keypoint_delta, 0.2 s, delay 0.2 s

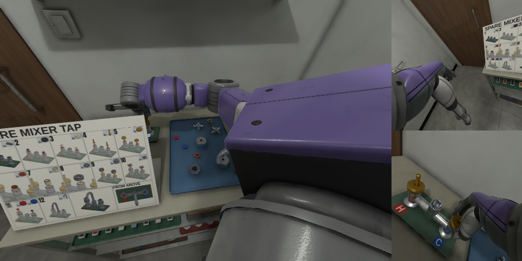R -246 396 486, -1 100 0, -24 0 97, 33, tips 10 23 124, 25 68 125, 7 73 126, -10 42 56. L -423 164 -171, 0 100 0, 86 0 -51, 96, tips 15 12 123, 21 -106 124, 4 -106 125, -13 -107 122. Base. Head -59 43. Camera 484, 0 68 74, 100 0 0

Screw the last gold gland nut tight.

R502500502516500493486500506t500493500i499506500m500506500r500499502 L500500500 B500500500 E500500
